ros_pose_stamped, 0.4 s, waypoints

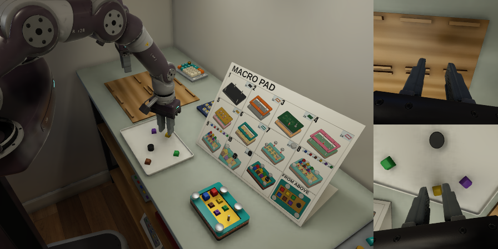R 454 88 44, -1 -1 -100, -71 70 0, 25. L 365 442 120, -1 -1 -100, -15 99 0, 36. Base. Camera 321 -674 683, 20 75 -63, 96 -27 -1
right_pose: {position: {x: 0.4540, y: 0.0885, z: 0.0442}, orientation: {x: 0.387, y: -0.922, z: 0.004, w: 0.006}}
right_gripper: {position: 0.0250}
left_pose: {position: {x: 0.3654, y: 0.4421, z: 0.1195}, orientation: {x: 0.074, y: -0.997, z: 0.003, w: 0.003}}
left_gripper: {position: 0.0358}
base: {forward: 0.0000, left: 0.0000, turn_left: 0.000}

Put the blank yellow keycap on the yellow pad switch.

right_pose: {position: {x: 0.4531, y: 0.0893, z: 0.0171}, orientation: {x: 0.391, y: -0.921, z: 0.001, w: 0.004}}
left_pose: {position: {x: 0.3653, y: 0.4415, z: 0.1197}, orientation: {x: 0.074, y: -0.997, z: 0.002, w: 0.003}}
base: {forward: 0.0000, left: -0.0001, turn_left: 0.000}
